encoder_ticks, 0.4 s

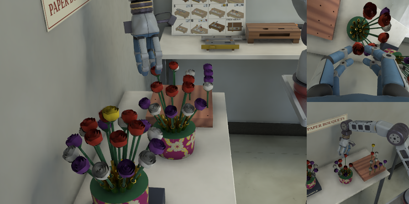R joints -23 33 77 14 71 -94, 848 302 212, -10 20 -97, -37 90 23, 25, tips 18 -19 147, 18 22 147, -18 21 146, -18 -20 146. Torso joints 370. Camera 705 1178 575, 14 -87 -47, -99 -13 -5
1781,2420,2929,2206,2857,983,25,18,-19,147,18,22,147,-18,21,146,-18,-20,146,370

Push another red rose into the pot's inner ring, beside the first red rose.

1780,2421,2933,2206,2852,983,23,18,-18,146,19,20,146,-18,20,146,-18,-20,146,370
